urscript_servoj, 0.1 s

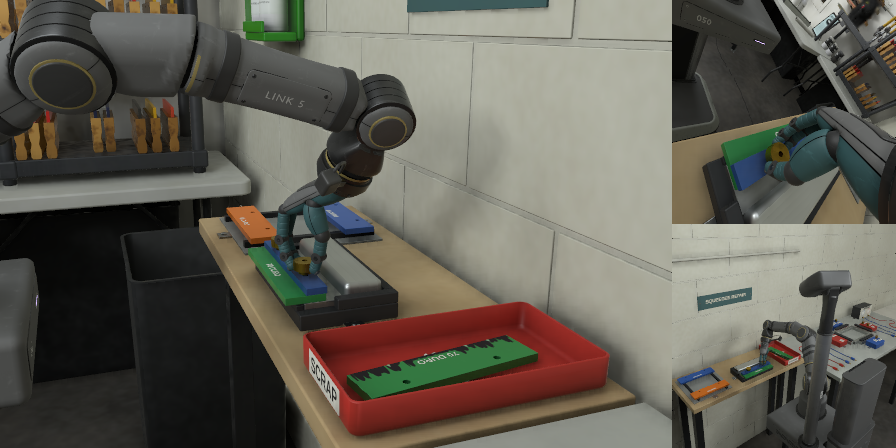R joints 41 56 44 64 -5 92 -122, 493 -67 63, 1 -1 -100, -47 88 -1, 19, tips 13 24 104, 21 55 105, 6 56 105. Torso joints 527. Base. Camera 245 -834 342, 34 90 -27, 94 -35 0
servoj([0.7193, 0.9713, 0.7736, 1.1244, -0.0922, 1.6041, -2.1352])
rq_move(194)
set_thumb([0.013, 0.024, 0.104])
set_index([0.021, 0.055, 0.105])
set_middle([0.006, 0.056, 0.105])
set_torso([0.527])
set_base([0.000, 0.000, 0.0000])

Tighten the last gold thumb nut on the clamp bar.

servoj([0.9136, 0.7685, 0.7699, 1.4770, 0.1439, 1.1686, -1.7901])
rq_move(241)
set_thumb([0.015, 0.044, 0.097])
set_index([0.019, 0.045, 0.102])
set_middle([0.005, 0.045, 0.101])
set_base([0.000, 0.000, 0.0001])
